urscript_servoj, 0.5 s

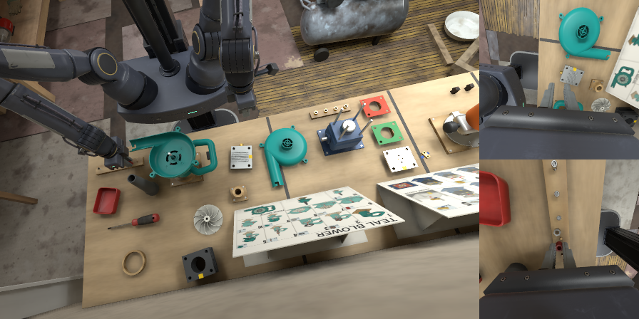R joints 20 33 13 134 -69 29 -33, 301 -222 37, 0 0 -100, -100 0 0, 13. L joints 14 -2 16 120 -22 65 -76, 309 268 242, 0 -1 -100, 100 4 0, 18. Torso joints 526. Base. Camera 714 242 888, -36 -3 -93, 19 98 -10
servoj([0.3461, 0.5740, 0.2285, 2.3342, -1.1985, 0.5025, -0.5830]) # right
rq_move(225) # right
servoj([0.2476, -0.0279, 0.2768, 2.0961, -0.3846, 1.1266, -1.3240]) # left
rq_move(212) # left
set_torso([0.526])
set_base([0.000, 0.000, 0.0000])

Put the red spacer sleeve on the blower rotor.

servoj([0.4095, 0.3424, 0.4117, 2.3215, -0.8203, 0.6836, -0.8920]) # right
rq_move(255) # right
set_base([0.000, 0.000, 0.0004])
